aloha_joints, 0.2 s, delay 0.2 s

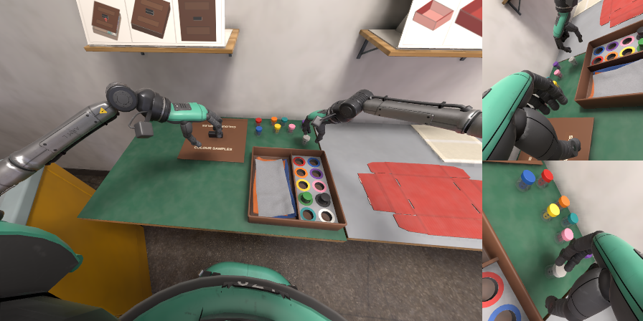R joints 96 41 -111 78 78 -37 13, 633 -199 117, 4 -14 -99, 86 50 -4, 43, tips 15 18 124, 24 76 126, 6 76 125, -10 40 66, -21 39 60. L joints 31 64 -25 121 -93 56 160, 455 163 227, 13 -20 -97, -54 81 -24, 50, tips 15 -14 124, 21 -79 126, 4 -79 125, -13 -79 122, -28 -82 109. Torso joints 273. Base. Head 8 46. Camera 120 11 561, 62 10 -78, 14 -99 -1
[0.544, 1.111, -0.431, 2.109, -1.628, 0.982, 2.799, 0.52, 0.015, -0.014, 0.124, 0.021, -0.079, 0.126, 0.004, -0.079, 0.125, -0.013, -0.079, 0.122, -0.028, -0.082, 0.109, 1.677, 0.720, -1.936, 1.362, 1.368, -0.645, 0.229, 0.45, 0.015, 0.018, 0.124, 0.024, 0.076, 0.126, 0.006, 0.076, 0.125, -0.010, 0.040, 0.066, -0.021, 0.039, 0.060, 0.273, 0.000, 0.000, 0.000, 0.140, 0.803]

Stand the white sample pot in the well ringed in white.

[0.543, 1.111, -0.431, 2.109, -1.627, 0.982, 2.799, 0.52, 0.015, -0.014, 0.124, 0.021, -0.080, 0.126, 0.004, -0.079, 0.125, -0.013, -0.080, 0.122, -0.028, -0.082, 0.109, 1.571, 0.546, -1.833, 0.992, 1.587, -0.666, -0.120, 0.45, 0.015, 0.018, 0.124, 0.024, 0.075, 0.126, 0.006, 0.076, 0.125, -0.010, 0.040, 0.066, -0.021, 0.039, 0.060, 0.273, 0.000, 0.000, 0.000, 0.141, 0.803]
